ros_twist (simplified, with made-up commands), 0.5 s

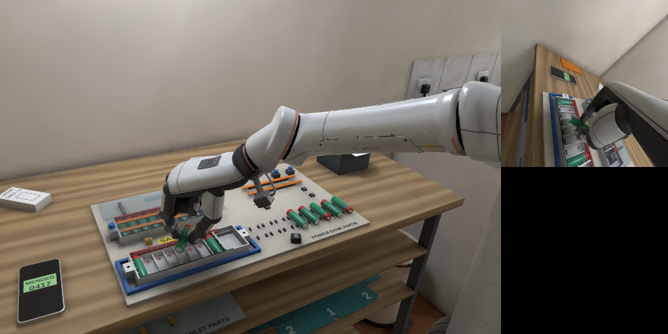R 429 336 892, 17 16 -97, 36 91 21, 2, tips 21 50 176, 23 84 177, 9 64 89, -15 60 80, -31 59 72. Base. Camera -213 385 1360, 86 -23 -45, -24 -97 4

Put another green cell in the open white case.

twist: {linear: {x: -0.030, y: 0.104, z: -0.005}, angular: {x: 0.13, y: -0.06, z: 1.10}}
gripper: {position: 0.000}
thumb: {thumb_x: 0.000, thumb_y: 0.000, thumb_z: 0.000}
index: {index_x: 0.000, index_y: 0.000, index_z: 0.000}
middle: {middle_x: 0.000, middle_y: 0.000, middle_z: 0.000}
ring: {ring_x: 0.000, ring_y: 0.000, ring_z: 0.000}
little: {little_x: 0.000, little_y: 0.000, little_z: 0.000}
cmd_vel: {linear: {x: 0.000, y: 0.000}, angular: {z: 0.000}}
